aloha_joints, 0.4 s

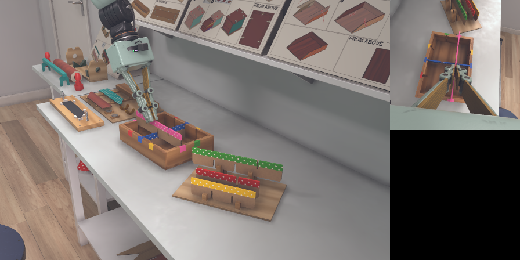R joints 24 34 118 -66 28 120, 648 -430 104, 5 -49 -87, -100 -10 0, 3. Torso joints 12. Camera 122 -1495 584, 50 76 -41, 84 -55 -1
[0.416, 0.591, 2.068, -1.150, 0.484, 2.099, 0.02, 0.012]

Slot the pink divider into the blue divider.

[0.416, 0.629, 2.080, -1.242, 0.465, 2.202, 0.00, 0.012]
